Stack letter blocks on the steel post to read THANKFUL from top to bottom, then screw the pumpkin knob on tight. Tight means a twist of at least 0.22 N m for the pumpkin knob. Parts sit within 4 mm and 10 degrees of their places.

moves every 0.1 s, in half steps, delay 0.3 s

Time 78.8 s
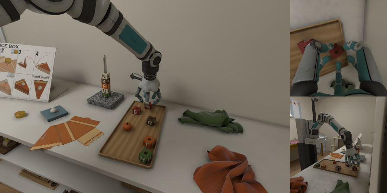C527 R508598426504596528599491514053t500465647i533489647m520528647r480528646l467489647e444491341

R498504498
R498500498t500506500i495502500m496495500r503496500l505502500
Rt500506500i495502500m496495500r503496500l505501500
Rt500506500i495501500m496495500r503496500l505501500
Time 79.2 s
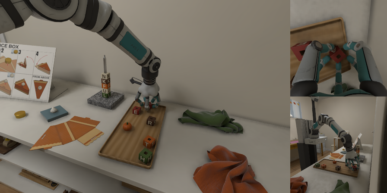C527 R508602426505596528599491514046t500469647i531490647m518525647r481526647l470490647e445493342

Rt500501500i494501500m496495500r503496500l505501500
Ri494501500m500499499r500500499l501500500
Ri497501500
Rt500507497i495502497m496493496r503495497l506502497
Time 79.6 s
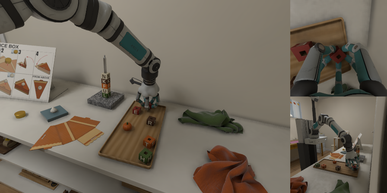C527 R508603426505596528599491514037t500474648i525492647m515521648r484523647l474492647e445493342

Rt500511496i491503495m493489495r506491496l511504495
Rt500510496
hold
Rr503492498l510503496
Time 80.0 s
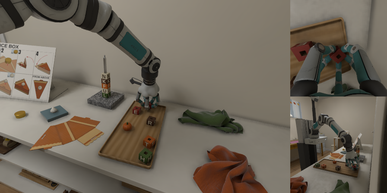C527 R508603426505596528599491514035t500475647i523493647m514520647r484522646l475492647e445493342

hold
R500492498t500508497i493502496m496491496r502493498l509502496
R500468498t500507497i494501497m497492497r502494498l508502497
R498438498t500506498i495501498m498493498r501495498l507501497
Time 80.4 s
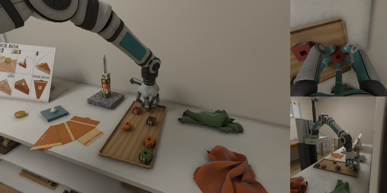C527 R508603426505596528599491514033t500475647i522493647m513520647r486521646l475492647e445493342

R494414499i496501498m499494498l506501498
R486404501502504498500r500496499
R472400502505510495500i496501498
R458396503509516494500
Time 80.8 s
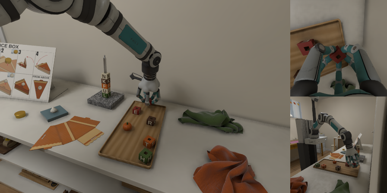C527 R508591426505596528599491514034t500474648i523493647m513520647r485521647l475492647e443487340

R450394504509518494500
R446394505509518496500
R444398505507520496500
R442400506506522499500
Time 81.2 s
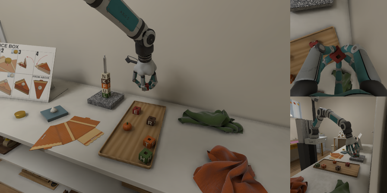C527 R500570427512594533599486503034t500474648i523493646m513520647r485521647l475492647e433471334

R436404507505526503500
R428410507501530506500
R418424509494530509500
R408440511490530512500
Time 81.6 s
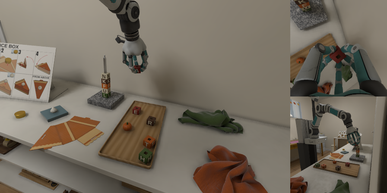C527 R488548429518592535598486486034t500474648i523493646m513520647r485521647l475492647e421459327

R402456512488524513500
R402464512490518510500
R418476509491510506500
R440486506493506506500
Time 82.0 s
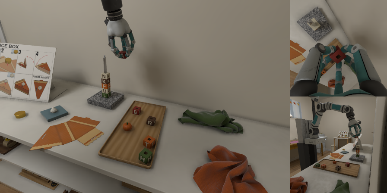C527 R469535432518595525594491466034t500474648i523493646m513520647r485521647l475492647e412455326

R468494503
hold
hold
hold
